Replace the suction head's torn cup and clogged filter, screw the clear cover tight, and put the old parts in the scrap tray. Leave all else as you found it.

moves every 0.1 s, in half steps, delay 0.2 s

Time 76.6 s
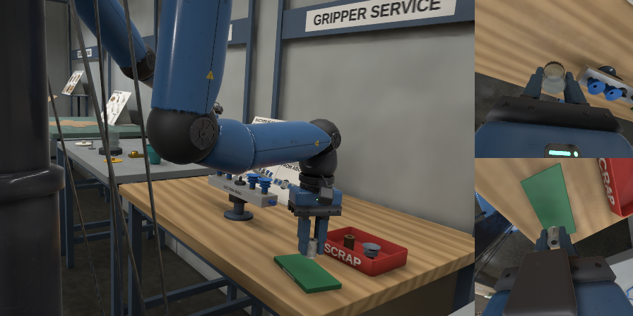C510 R544580437501600499598500518023e485515382 L477557578500600500574500433042e438487509

R467460591
R467462593
R467462591
R467460591
R467460591
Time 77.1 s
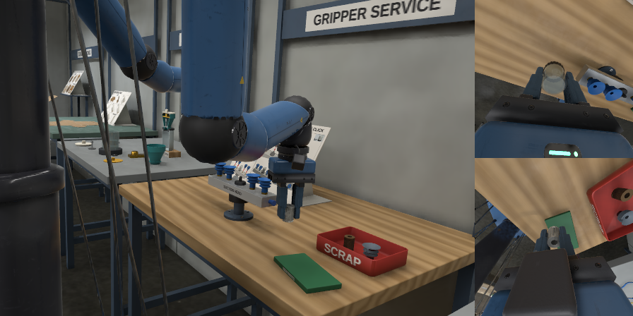C510 R535570462501600499598499518023e494516391 L477557578500600500574500433042e438487509

R467462591
R467464591
R469466593
R466474595
R466480597
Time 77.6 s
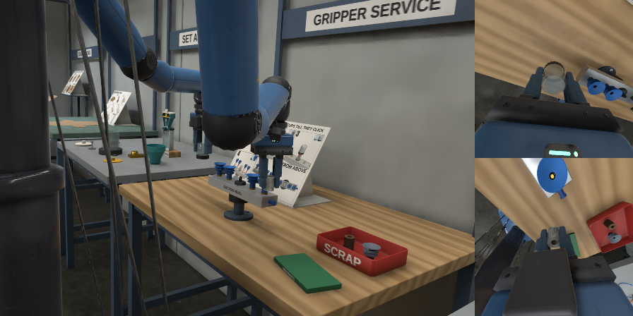C510 R525560487500600499598500518023e501514410 L477557578500600500574500433042e438487509

R466488597
R466494597
R464496596
R465498592
R472508580
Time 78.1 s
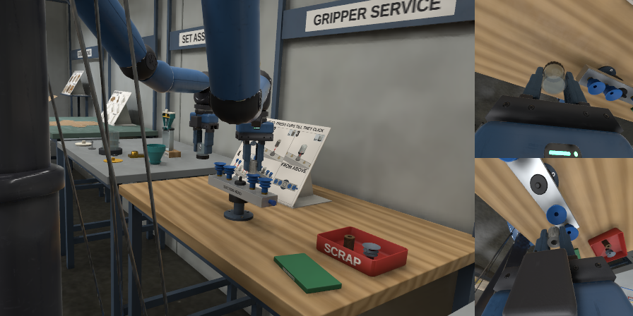C510 R515556514500600499598500518023e502506434 L477557578500600500574500433042e438487509

R478516565
R487522536
R497522514
R502514500
hold
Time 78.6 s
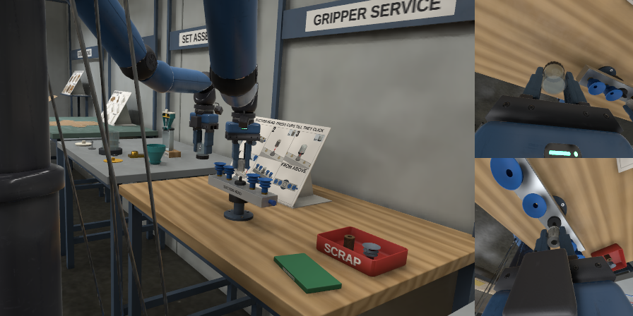C510 R509560531500600499598500518023e501493452 L477557578500600500574500433042e438487509

R500500498
hold
R500502500
R500508500
R500516500
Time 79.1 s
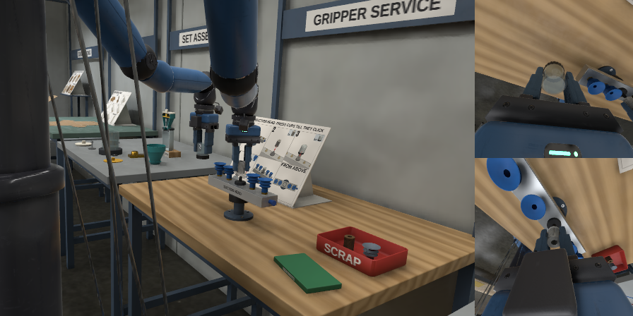C510 R509561531500600500598500518023e501493452 L477557578500600500574500433042e438487509

R500520500
R500520500
R500518500
R500516500
R500510500
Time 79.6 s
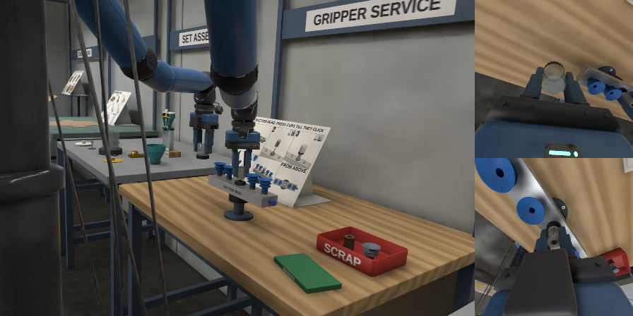C510 R509566531500600500598500518023e501492453 L477557578500600500574500433042e438487509

hold
hold
hold
R500504500500500500516
hold
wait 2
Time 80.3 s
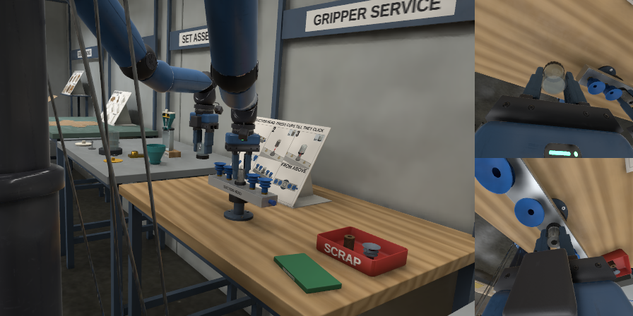C510 R509567531500600500598500518023e501491454 L477557578500600500574500433042e438487509

hold
hold
hold
hold
hold
R500488500
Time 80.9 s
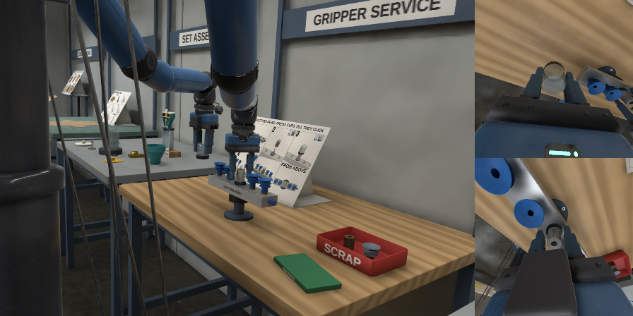C510 R509568531500600500598500518039e501491454 L477557578500600500574500433042e438487509

R500472498 L500500498
R507458489 L507498489500504500500
R514450475 L516494477500508500500
R530464452 L529490456500512500500
R546484431 L543488434500516500500
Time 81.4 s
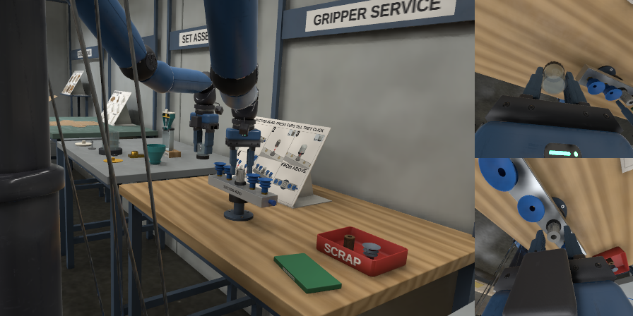C510 R510562531500600500598500518039e501493451 L477557577500600500573500432042e438488508

R555496419 L551490420500516500500
R556500415 L555492417500516500500
R555502417 L555494417498516500500
R555502417 L555496417498516500500
R553502416 L555498417498516500500
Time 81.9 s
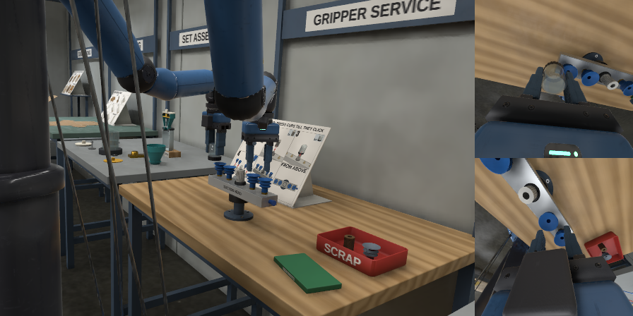C510 R522557512500600500598500518039e505505434 L490555559500600501563501422042e440496496

R552500420 L553498418500516500500
R548500429 L547498427500516500500
R539500442 L539496440498516500500
R526500459 L528498460498514500500
R516500477 L516500477500510500500
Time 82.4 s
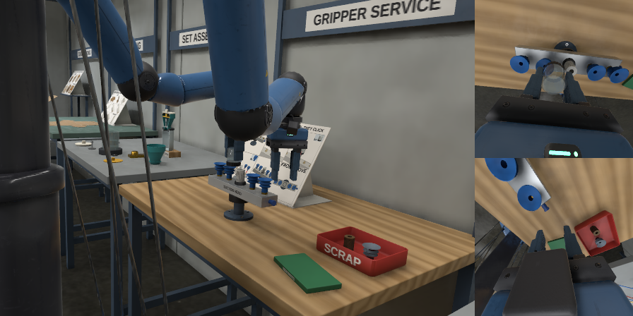C510 R537557490500600500598500518039e506512418 L505554537500600501550501413042e444500485

R506500491 L506500491500506500500
R500500498 L500500498
hold
hold
L500516500
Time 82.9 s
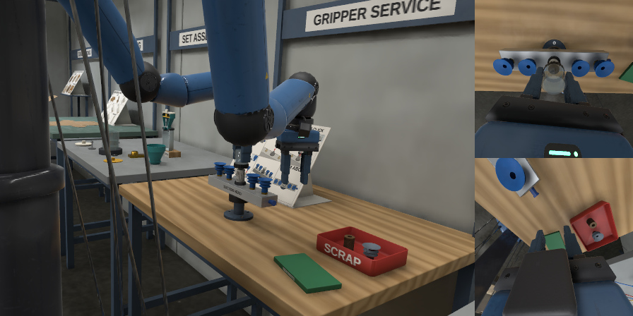C510 R541557484500600500598500518039e506513414 L509554531500600500543500409042e446500482

L500536500
L500544500
L500542500
L498534500
L498522500
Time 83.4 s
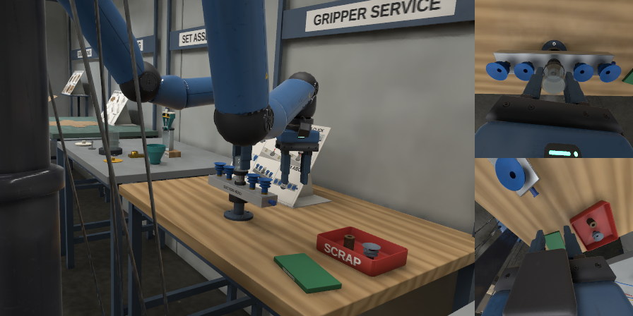C510 R541557484500600500598500518039e506513414 L509560531500600500543500410042e446500482

hold
L500504500
hold
hold
L500504500500546500500
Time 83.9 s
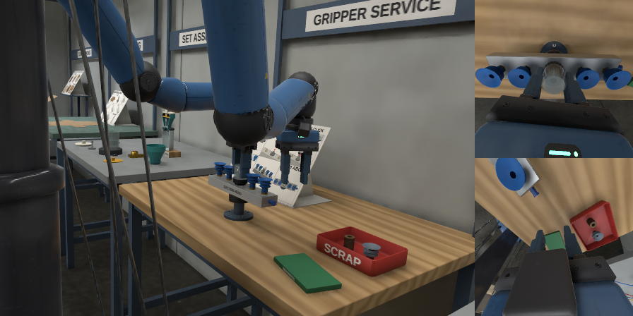C510 R541557484500600500598500518039e506513414 L509565531500600500543500409042e446500482

L500504500500592500500
L500504500500608500500
L500504500500610500500
L500504500500610500500
L500504500500610500500
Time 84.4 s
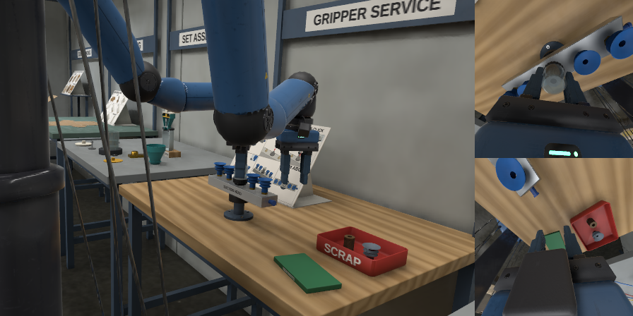C510 R541557484500600500598500518039e506513414 L509565531500600500479500402042e446500482

L500504500500610500500
L500504500500610500500
L500504500500610500500
L500504500500608500500
L498504500500610500500
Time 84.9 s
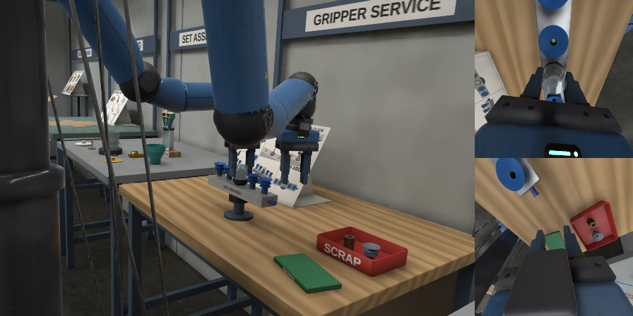C510 R541557484500600500598500518039e506513414 L509565531500600500405500470042e446500482

L498504500500610500500
L498504500500608500500
L498504500500610500500
L498504500500610500500
L498502500500610500500
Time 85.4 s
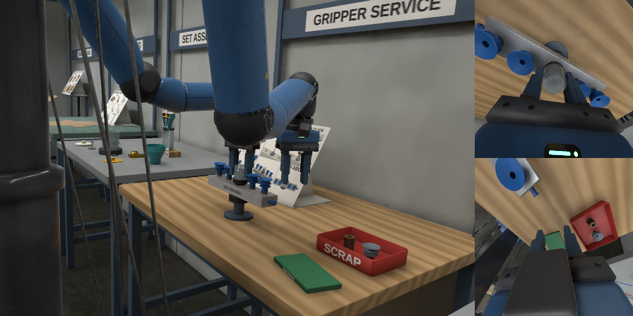C510 R541557484500600500598500518039e506513414 L509565531500600500426500567042e446500482

L498502500500610500500
L498502500502610500500
L498502500502608500500
L498502500500608500500
L498502500500610500500
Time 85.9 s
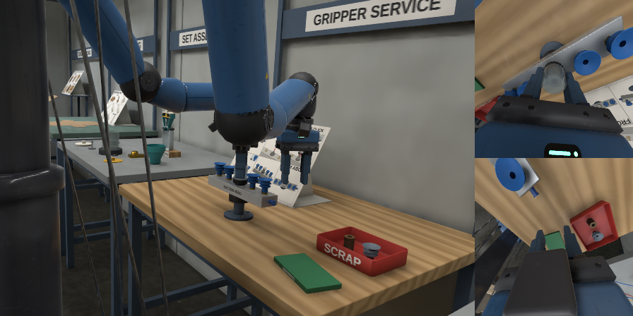C510 R541557484500600500598500518039e506513414 L509565531500600500521500598042e446500482

L498502500500610500500
L498502500500608500500
L500502500500608500500
L500502500500608500500
L500502500500608498500
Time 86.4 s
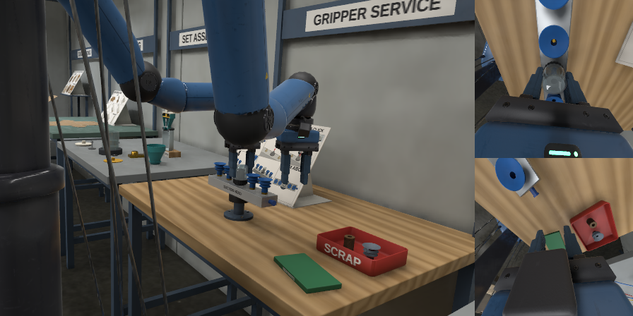C510 R541557484500600500598500518039e506513414 L509565531500600500595500531042e446500482

L500502500500608500500
L500502500500602500500
L500502500500562498500
L500502500500520500500
hold
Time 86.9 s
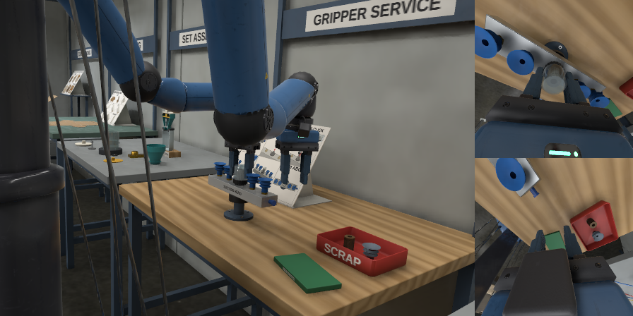C510 R541557484500600500598500518039e506513414 L509566531500600500579500439042e446500482

hold
L500502500500500500514
L500502500500500500506
hold
hold
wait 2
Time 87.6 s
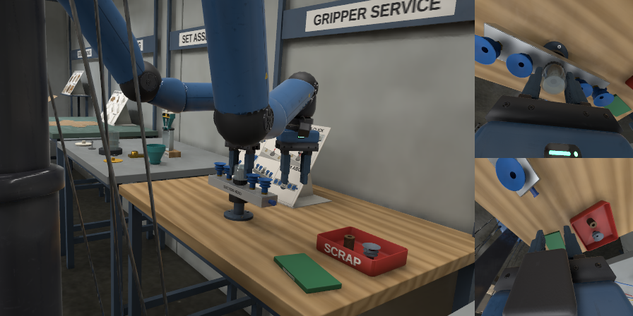C510 R541557484500600500598500518039e506513414 L509566531500600500576500435050e446500482

L500498500500474500500
L500498500500430498500
L500498500500400498500
L498500500500392500500
L500500500500392500500
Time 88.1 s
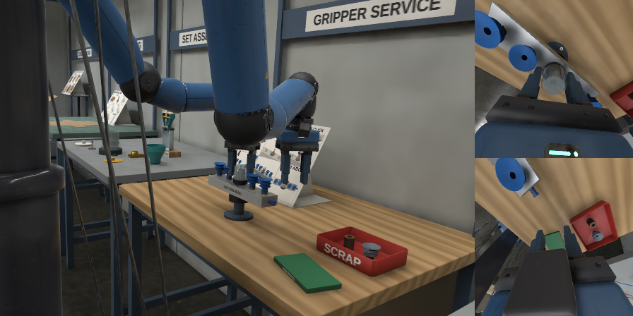C510 R541557484500600500598500518039e506513414 L509566531500600500594500466048e446500482

L500498500500392500500
L500498500500392500500
L500500500500392500500
L500500500500392500500
L500498500500392500500
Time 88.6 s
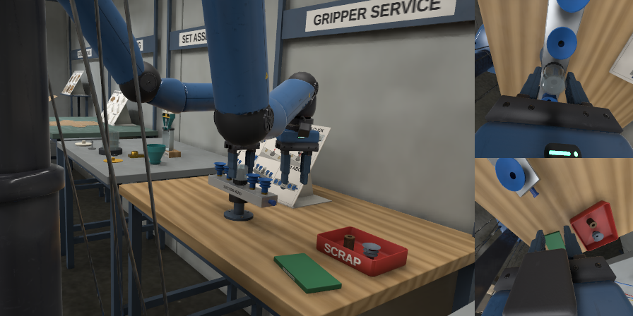C510 R541557484500600500598500518039e506513414 L509566531500600500577500564048e446500482

L500498498500392500500
L500500498500392500500
L498500500500392500500
L498498500500392500500
L500498500500392500500
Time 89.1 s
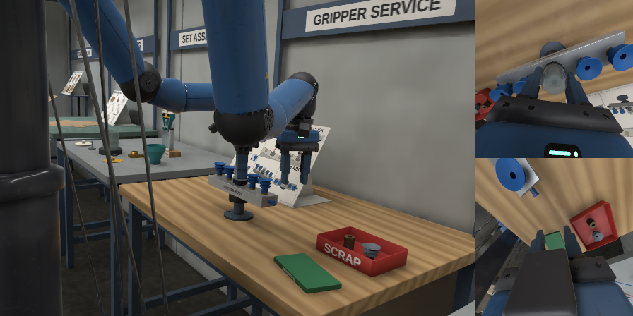C510 R541557484500600500598500518039e506513414 L509566531500600500483500599048e446500482

L500500500500392498500
L500500500500392498500
L500500500498392500500
L500498500498392500500
L498498500500392500500
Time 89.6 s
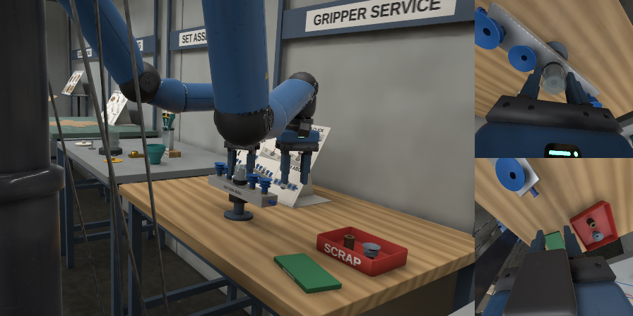C510 R541557484500600500598500518039e506513414 L509566531500600500406500535048e446500482

L498500500500392500500
L500500500500392500500
L500500500500392500500
L500498500500392500500
L500498498500392500500
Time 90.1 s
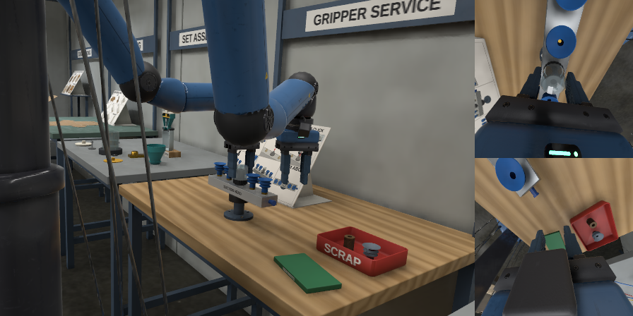C510 R541557484500600500598500518039e506513414 L509566531500600500423500437048e446500482

L500498498500392500500
L500500500500392500500
L500500500500392500500
L500500500500416500500
L500500500500460500500
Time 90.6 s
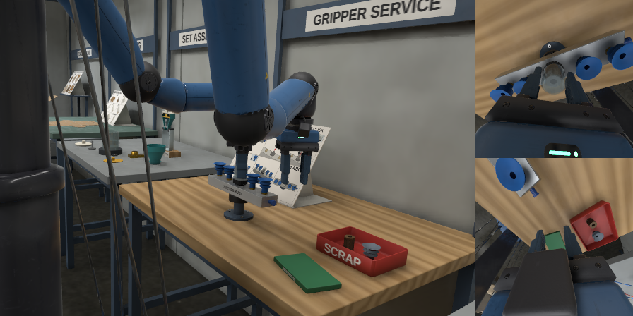C510 R541557484500600500598500518039e506513414 L509566531500600500516500401048e446500482

hold
hold
L498498500500502500482
hold
hold
hold
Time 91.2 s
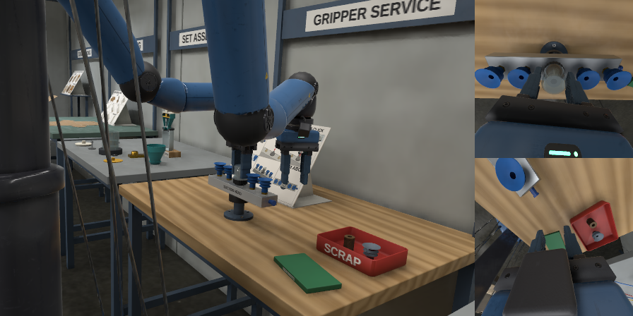C510 R541557484500600500598500518039e506513414 L509565531500600500542500409048e446500482

L500500500
hold
L500500500500524500500
L500500500502568500500
L500500500502600500500
L500500500500608500500
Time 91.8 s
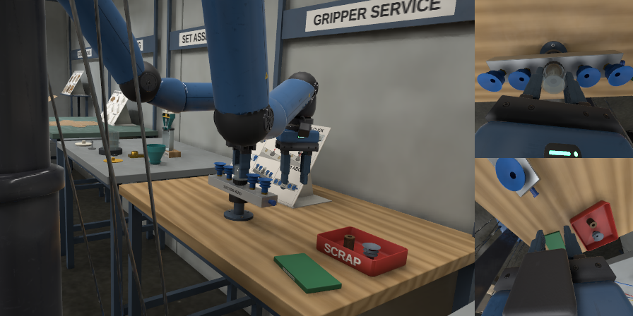C510 R541557484500600500598500518039e506513414 L509565531500600500528500404042e446500482

L500500500500608500500
L500500500500608500500
L500500500500608500500
L500500500500608500500
L500500500500608500500
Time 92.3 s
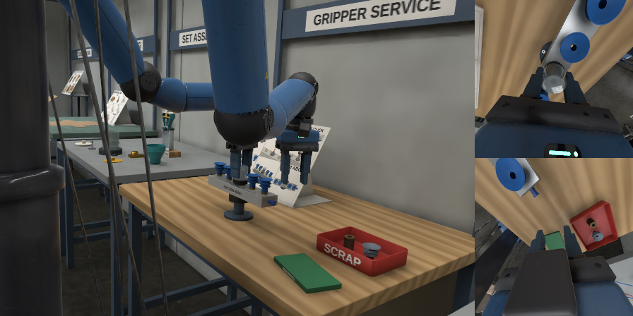C510 R541557484500600500598500518039e506513414 L509565531500600500432500426042e446500482

L500500498500608500500
L500500498500608500500
L500500498500608500500
L499500498500608500500
L498500500500608500500
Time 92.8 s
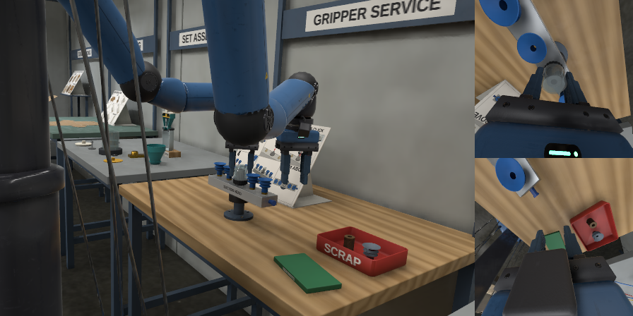C510 R541557484500600500598500518039e506513414 L509566531500600500402500521042e446500482

L498500500500608500500
L498500500500608500500
L498500500500610500500
L498500500500610500500
L498500500500608500500
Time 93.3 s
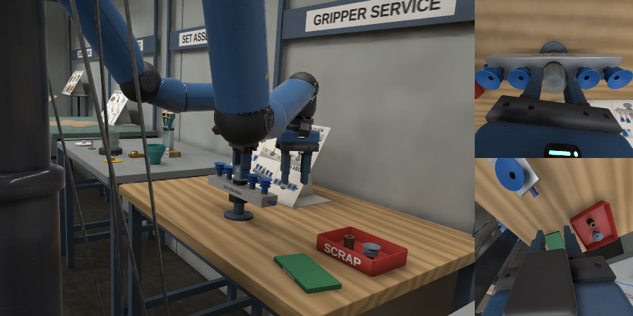C510 R542557484500600500598500518039e506513414 L509566531500600500469500595042e446500482

L498500500500608500500
L498500500500608500500
L498500500500608500500
L498500500500608500500
L498500500500608502500
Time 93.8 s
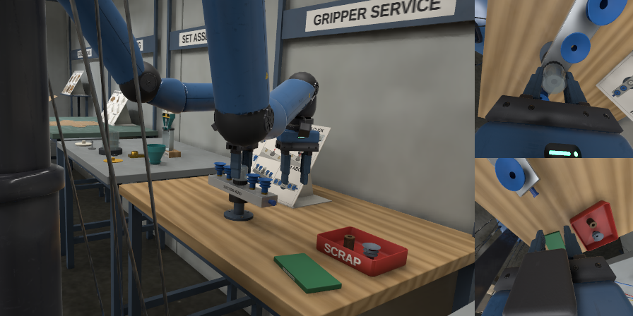C510 R541557484500600500598500518039e506513414 L509566531500600500567500574042e446500482

L498500501500608502500
L498500501500608500500
L498500501500608500500
L500500502502608500500
L500500502502584500500
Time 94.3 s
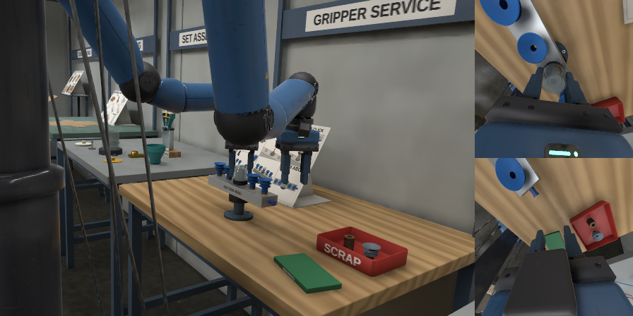C510 R541557484500600500598500518039e506513414 L509566531500600500598500479042e446500482

L500500502500540500500
hold
hold
L500500500502500500514
L500500500502500500506
hold
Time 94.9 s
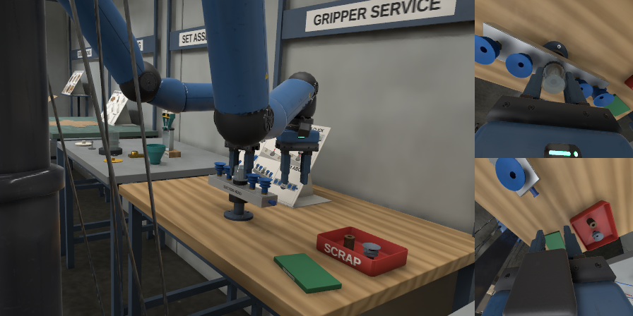C510 R541557484500600500598500518039e506513414 L509566531500600500577499436042e446500482

hold
hold
hold
L500498500500492500500
L500498500500452500500
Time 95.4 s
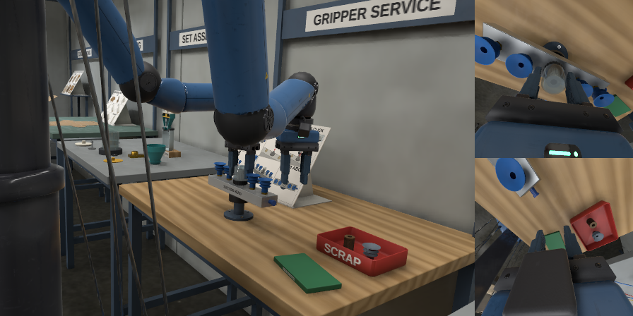C510 R541557484500600500598500518039e506513414 L509566531500600500577500436048e446500482

L500500500500412500500
L500500500500396500500
L500498500500392500500
L500498500500392500500
L500500500500392500500
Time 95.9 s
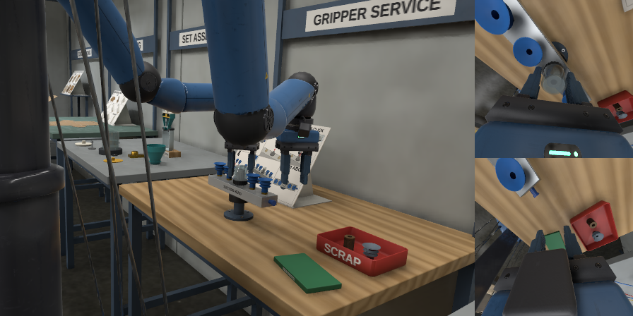C510 R541557484500600500598500518039e506513414 L509566531500600500599500486048e446500482

L498500500500392500500
L498498500500392500500
L500498500500392500500
L500500500500392500500
L500500500500392500500
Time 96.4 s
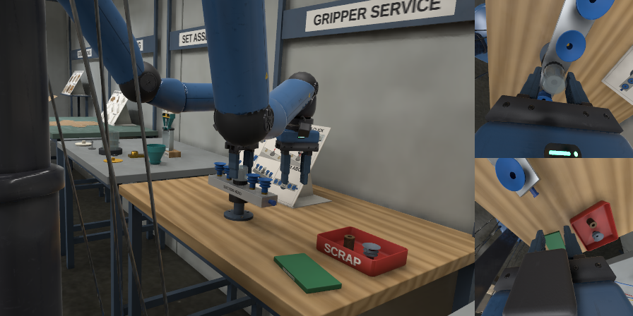C510 R541557484500600500598500518039e506513414 L509566531500600500561500579048e446500482

L500500500500392500500
L500498500500392500500
L500498498500392500500
L500498498500392500500
L500500500500394500500
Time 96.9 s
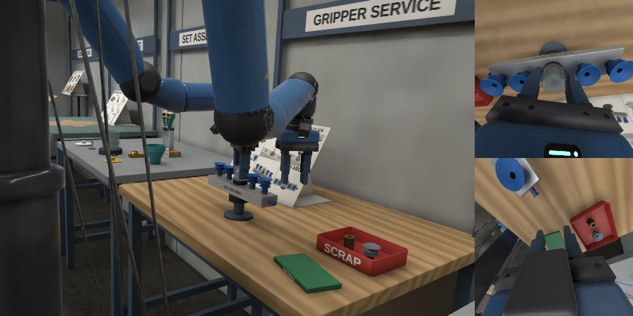C510 R541557484500600500598500518039e506513414 L509566531500600500463500593048e446500482

L498500500500392500500
L498498500500392498500
L500500500500392498500
L500500500500392500500
L500498500500392500500
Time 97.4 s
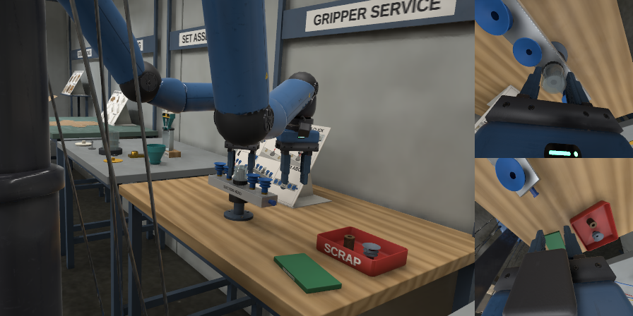C510 R541557484500600500598500518039e506513414 L509566531500600500401500515048e446500482

L500498500500392500500
L500500500500392500500
L500500500500392500500
L500498500500392500500
L500498500500392500500
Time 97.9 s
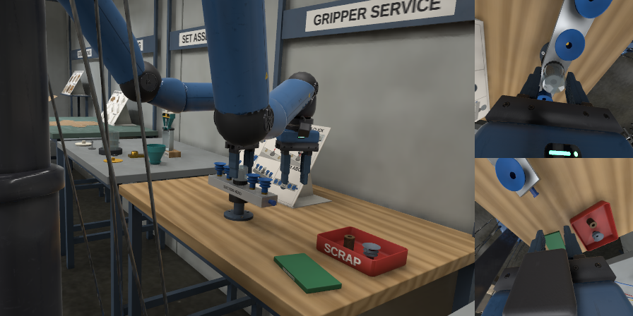C510 R541557484500600500598500518039e506513414 L509566531500600500437500422048e446500482

L498500500500392498500
L499500498500400498500
L500498498500438500500
hold
L500500500500498500500
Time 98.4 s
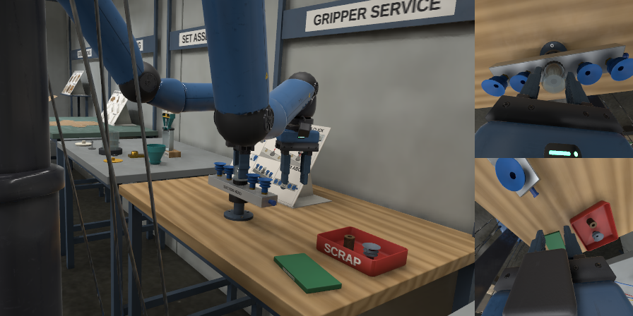C510 R541557484500600500598500518039e506513414 L509566531500600500534500406048e446500482

L500500500500500500482
hold
hold
hold
hold
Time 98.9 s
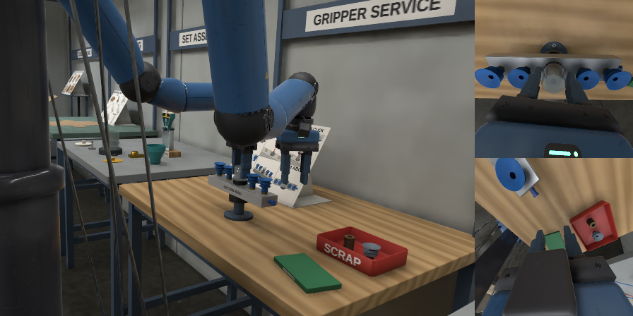C510 R541557484500600500598500518039e506513414 L509565531500600500543500410043e446500482

hold
L498500500500508500500
L498500500500546500500
L498500500500588500500
L500500500500604500500
L500500500500608500500
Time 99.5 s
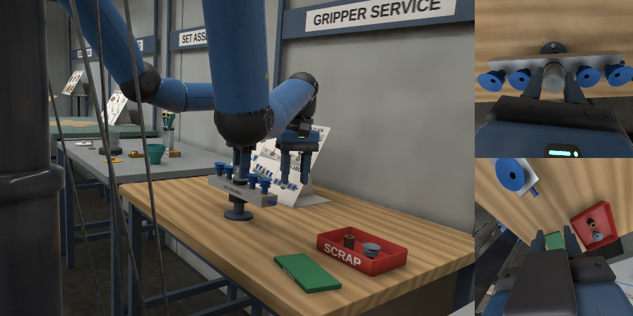C510 R541557484500600500598500518039e506513414 L509565531500600500528500404042e446500482

L500500500500608500500
L500500500500608500500
L498500500500608500500
L498500500500608500500
L500500500500608500500
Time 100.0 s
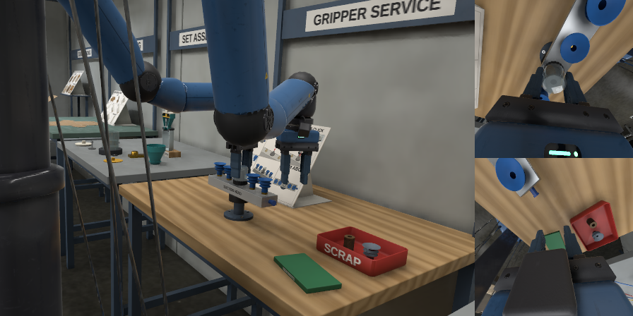C510 R541557484500600500598500518039e506513414 L509565531500600500432500427042e446500482

L500500500500608500500
L500500500500610500500
L500500500500610500500
L500500500500608500500
L500500500500608500500
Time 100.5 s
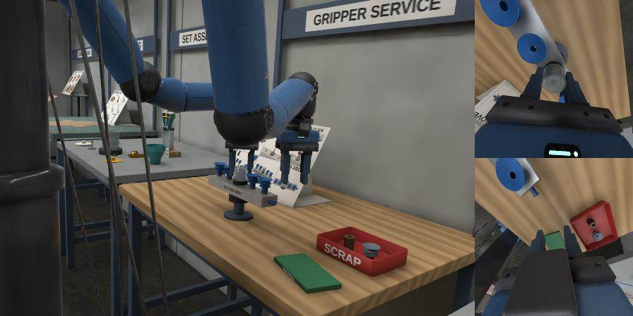C510 R541557484500600500598500518039e506513414 L509566531500600500402500522042e446500482

L500500500500608500500
L500500500500608500500
L500500500500608500500
L500500500500608500500
L500500500500608500500
